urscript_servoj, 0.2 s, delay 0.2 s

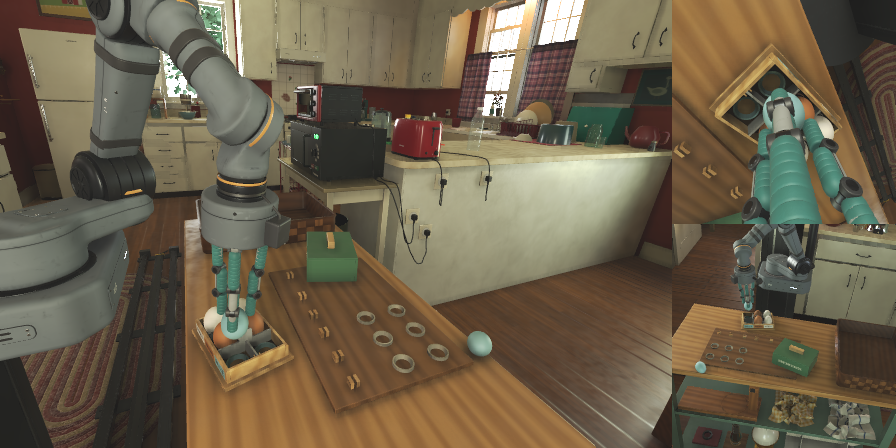R joints -48 102 20 113 -18 64 6, 327 -118 116, -9 11 -99, -97 -23 7, 35. Torso joints 654. Base. Camera 277 -580 434, 40 85 -35, 91 -42 4
servoj([-0.8345, 1.7861, 0.3529, 1.9766, -0.3194, 1.1152, 0.1004])
rq_move(185)
set_torso([0.654])
set_base([0.000, 0.000, 0.0000])

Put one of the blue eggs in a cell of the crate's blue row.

servoj([-0.8817, 1.8134, 0.4220, 2.0334, -0.2844, 0.9334, 0.1881])
rq_move(195)
